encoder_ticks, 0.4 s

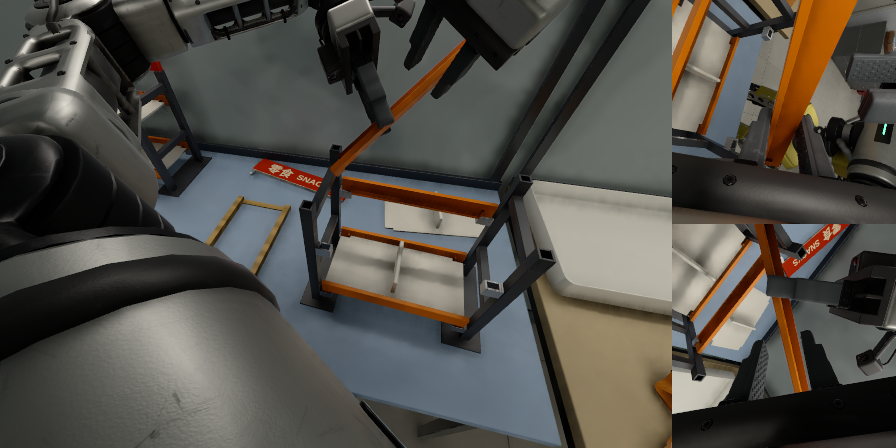R joints 109 -8 -74 81 -95 80 -84, 391 207 421, 33 43 -84, -4 89 45, 34. L joints 100 73 -91 97 -33 91 -12, 369 245 357, -26 -76 -59, -54 -40 74, 26. Torso joints 442. Base. Head 45 49. Camera 95 55 532, 46 46 -75, 71 -71 0
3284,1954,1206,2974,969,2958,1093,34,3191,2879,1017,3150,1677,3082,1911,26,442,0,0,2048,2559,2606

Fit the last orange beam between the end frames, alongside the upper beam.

3247,1927,1165,2949,934,2916,1089,34,3191,2879,1017,3150,1677,3082,1910,15,443,0,0,2048,2559,2605
